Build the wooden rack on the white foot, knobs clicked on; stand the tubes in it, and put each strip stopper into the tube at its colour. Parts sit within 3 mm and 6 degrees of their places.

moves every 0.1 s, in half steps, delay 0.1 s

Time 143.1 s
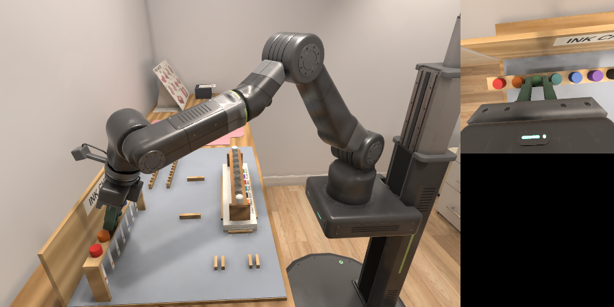C528 R429605366463593499497500600021e533524402

R502422504
R502404502
R504400504
R509406511
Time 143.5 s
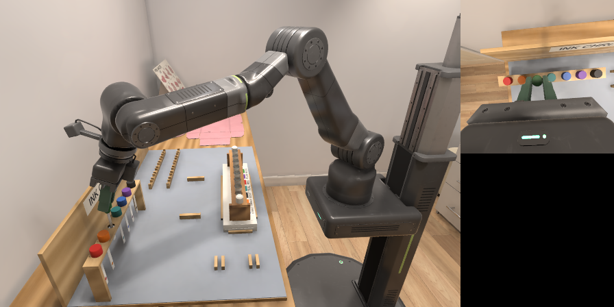C528 R429588366462593499497499600021e536520404

R524422531
R540440552
R554460568
R564480579
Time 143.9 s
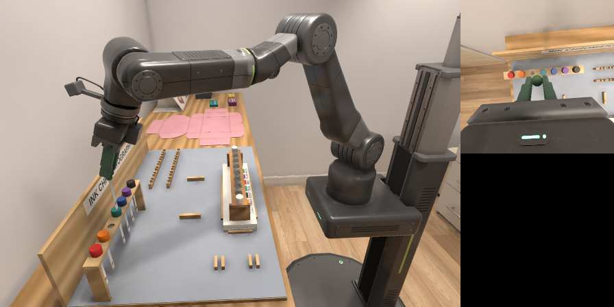C528 R435572374462593499497500600021e545511412

R568492585
R568498587
R568500585
R566500585
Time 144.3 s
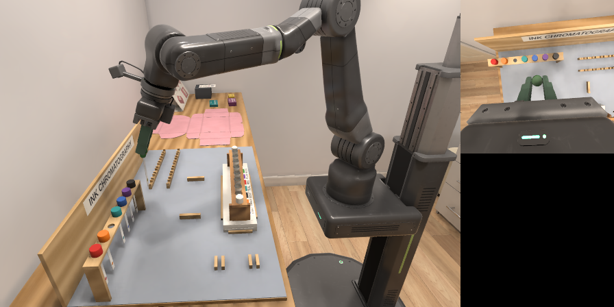C528 R450571393462592499497500600021e560500424

R566500585
R568502585
R568500583
R568500583
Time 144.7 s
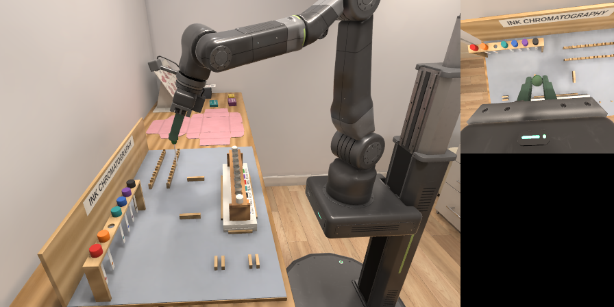C528 R465572411462593499497500600021e576494435

R568500585
R566500585
R566502583
R566502583
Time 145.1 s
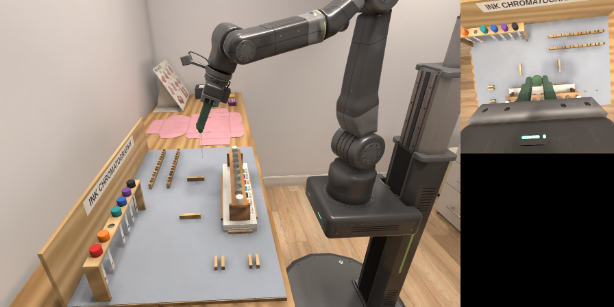C528 R480572430462592499497500600021e592491443

R566502583
R564504581
R559512574
R549522561
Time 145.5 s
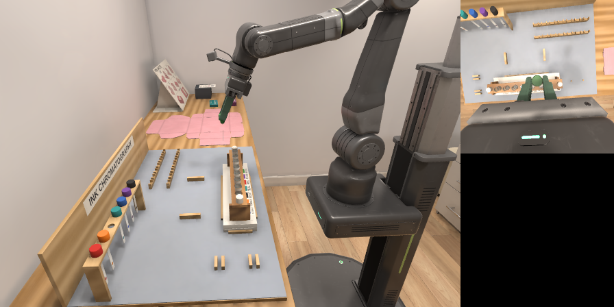C528 R494573448462592499497500600021e606492446

R531530539
R514532518
R503522506
R500506502
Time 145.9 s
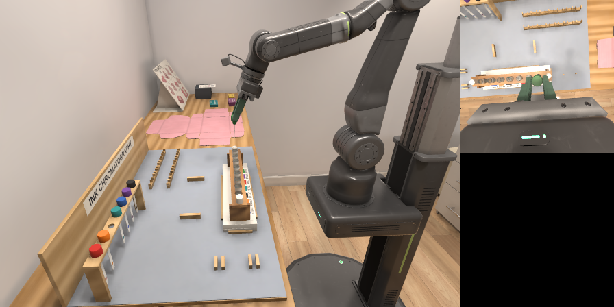C528 R500579455462593499497500600021e608492445

R500500500
hold
hold
hold
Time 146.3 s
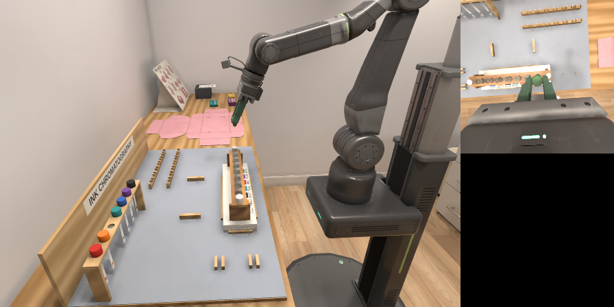C528 R500580455462593499497499600021e608492445

R500500498
R498502498
R498502498
hold
hold
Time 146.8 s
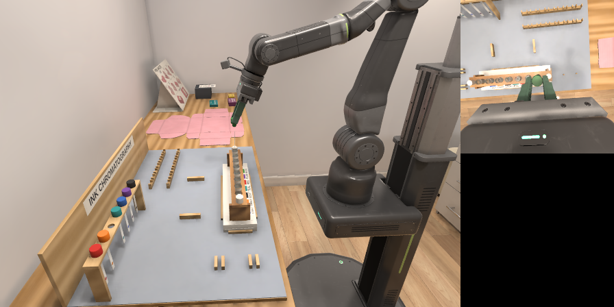C528 R500580455462593499497499600021e607492445

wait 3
R500504500502500500500
R500510500504500502500
R500520498504500502500
R500528500
R500548500
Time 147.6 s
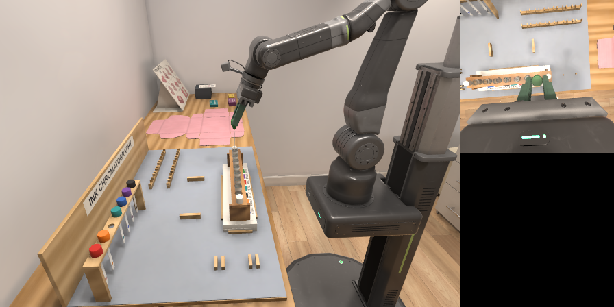C528 R500583455462592502497497600021e606492445

R500566500
R500570500
R500564500
R502550500
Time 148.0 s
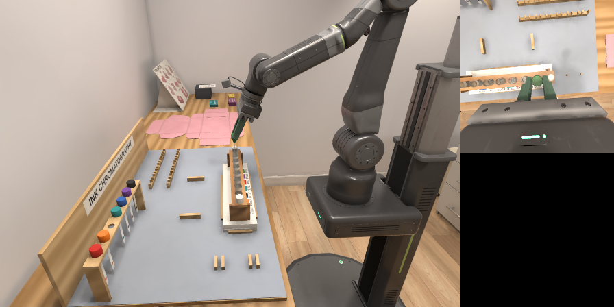C528 R500597455462592502497497600021e597491445

R502536500
R500524500
R500520500
hold
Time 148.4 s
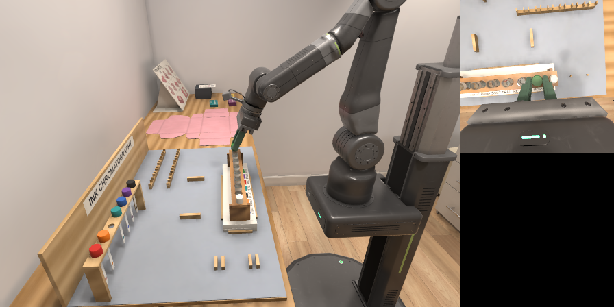C528 R499603455461592502497497600021e593491444

R502518500
R502516500
hold
hold
R502510500
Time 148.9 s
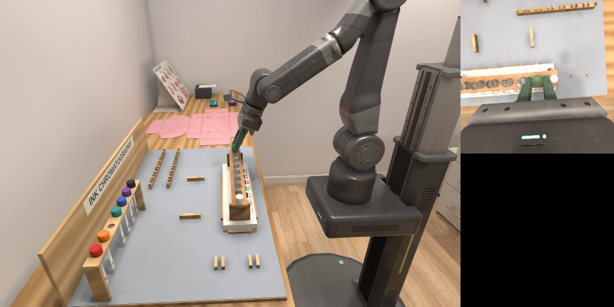C528 R500604455460592502497497600021e593491444

R502504500502500496510
R500504500502500496504
R500504500500500498500
hold
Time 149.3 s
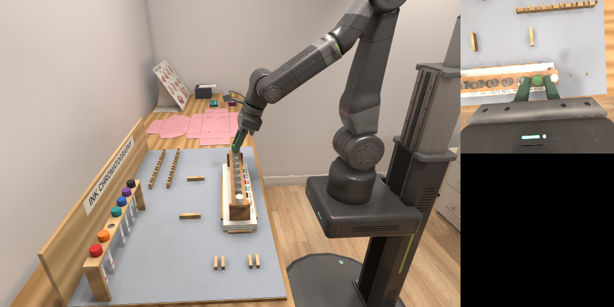C528 R500604455462592502497497600026e593492444

hold
hold
R500494500
R500476500
R498458496500500500504
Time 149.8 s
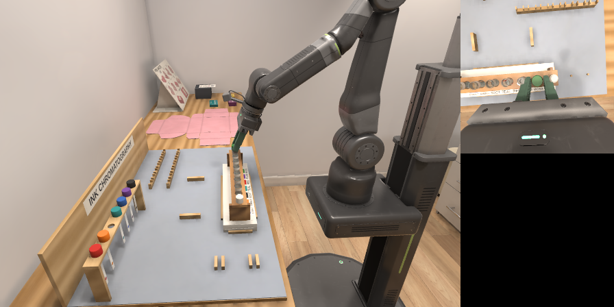C528 R500602455462592502497497600025e595491444

R484454484
R464458468
R442472448
R426486434
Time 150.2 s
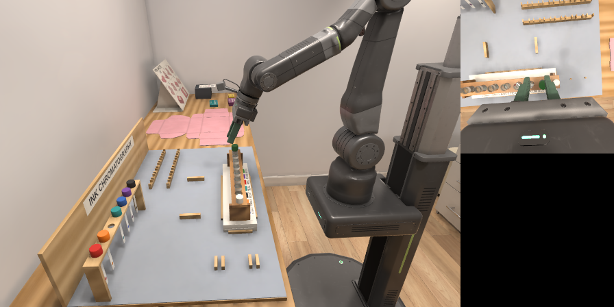C528 R492593448462592502497497600029e593491444

R419496429498500500500
R419500427
R419500427498500500500
R421500429
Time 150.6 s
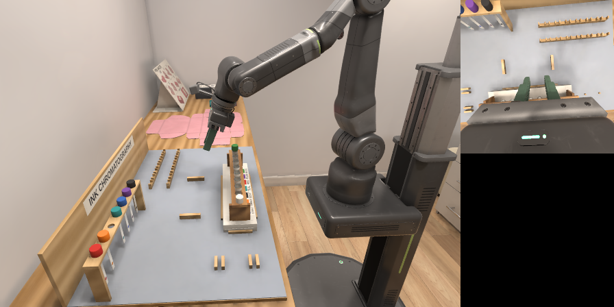C528 R474593432462593502497497600029e576494438

R421500429498498500500
R421500429
R421500429
R421498429498500500500
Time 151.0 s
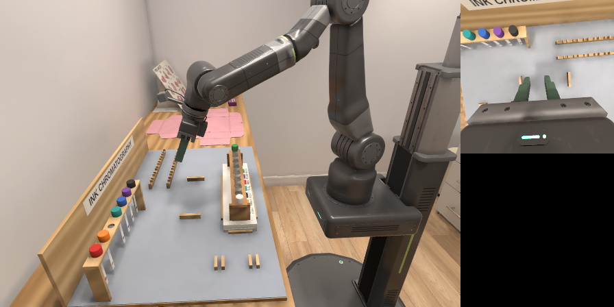C528 R456593416463593501497498600029e560499430

R421498429496500500500
R423502430
R426510438
R434518447
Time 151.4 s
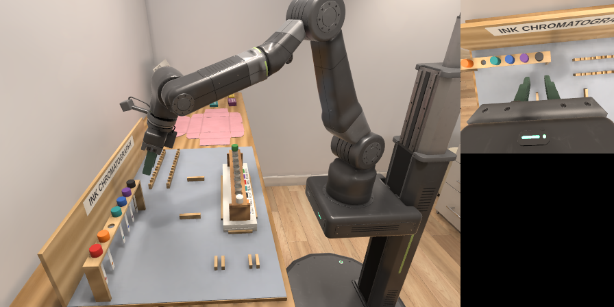C528 R438594400463593500497499600029e544508421

R454526467
R474528487
R490516497
R498504502
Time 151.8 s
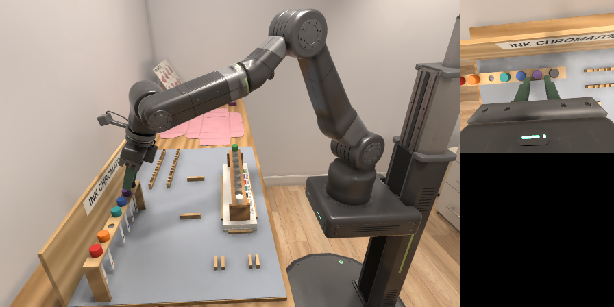C528 R430600395463593499497499600029e537514417

hold
hold
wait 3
R504498504
hold
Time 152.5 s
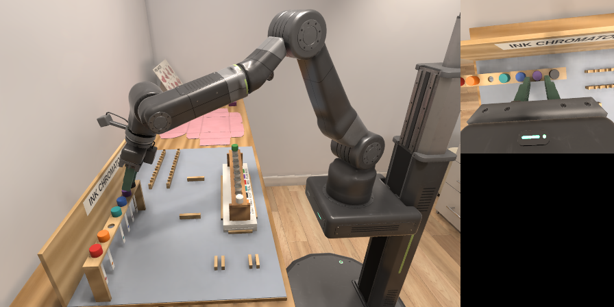C528 R431600396463593499497499600029e537514417

hold
hold
R496512502
R492526503
R490528501
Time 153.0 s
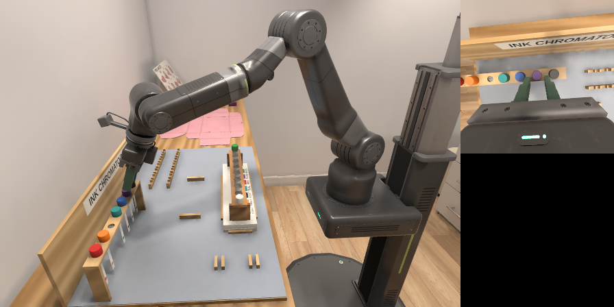C528 R430602396463593499497499600029e535515417

R492520501
R498510502
R502502502
hold
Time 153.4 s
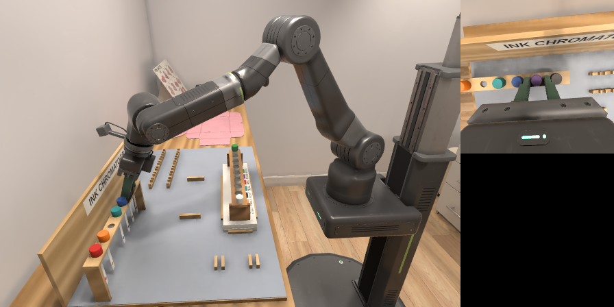C528 R428606396463593499497499600029e534517416

R502498502500500500471
hold
hold
hold
hold
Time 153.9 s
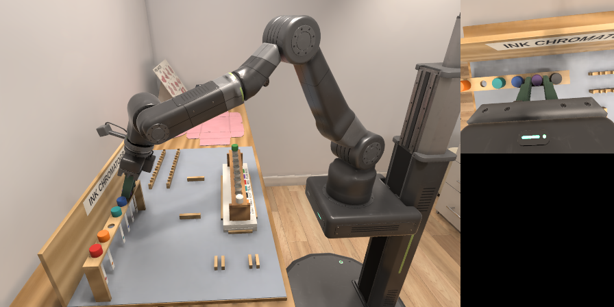C528 R428606396463593499497499600022e534517416

hold
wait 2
R500476502
R500452502
R502424502
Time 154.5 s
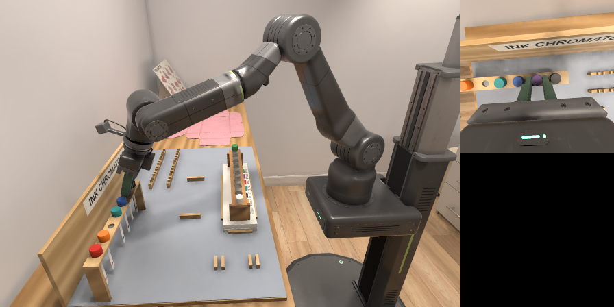C528 R428601396463593499497499600021e535515417

R502408502
R504408502
R509420505
R526436519
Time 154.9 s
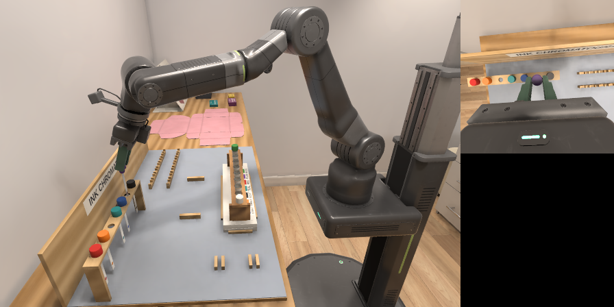C528 R429582396463593499497499600021e539512419

R549452537
R570470550
R583486557
R588494560
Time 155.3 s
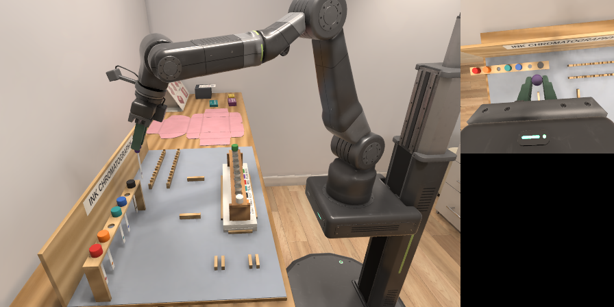C528 R443575406462593499497500600021e554502426

R588494562
R586494563
R586496561500500500500
R588496560
